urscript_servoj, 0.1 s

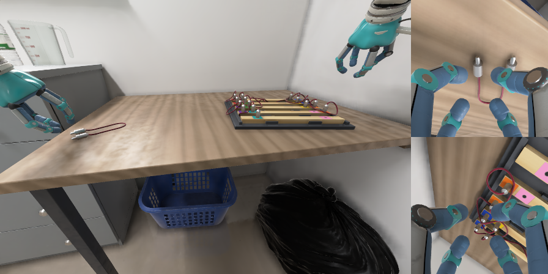R joints 40 74 -17 100 49 -101 -39, 509 -555 176, 34 -44 -83, 58 79 -18, 34, tips 0 -24 123, 24 0 123, 0 24 123, -24 0 123. L joints 102 53 -123 76 -35 38 84, 597 248 57, 20 -37 -91, 32 90 -30, 34, tips 0 24 123, 24 0 123, 0 -24 123, -24 0 123. Torso joints 366. Base. Head -14 29. Camera 166 -23 203, 85 -22 -48, -25 -97 0
servoj([0.6967, 1.2851, -0.2902, 1.7403, 0.8497, -1.7542, -0.6743]) # right
rq_move(185) # right
set_thumb([0.000, -0.024, 0.123]) # right
set_index([0.024, 0.000, 0.123]) # right
set_middle([0.000, 0.024, 0.123]) # right
set_ring([-0.024, 0.000, 0.123]) # right
servoj([1.7880, 0.9281, -2.1527, 1.3293, -0.6100, 0.6552, 1.4722]) # left
rq_move(186) # left
set_thumb([0.000, 0.024, 0.123]) # left
set_index([0.024, 0.000, 0.123]) # left
set_middle([0.000, -0.024, 0.123]) # left
set_ring([-0.024, 0.000, 0.123]) # left
set_torso([0.366])
set_base([0.000, 0.000, 0.0000])
set_head([-0.2510, 0.4976])

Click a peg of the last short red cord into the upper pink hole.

servoj([0.6281, 1.2510, -0.2102, 1.8335, 0.7322, -1.8034, -0.2651]) # right
rq_move(186) # right
set_ring([-0.024, 0.000, 0.124]) # right
servoj([1.7877, 0.9280, -2.1521, 1.3279, -0.6101, 0.6570, 1.4705]) # left
rq_move(185) # left
set_index([0.024, 0.000, 0.124]) # left
set_middle([0.000, -0.023, 0.123]) # left
set_ring([-0.024, 0.000, 0.124]) # left
set_base([0.000, 0.000, 0.0001])
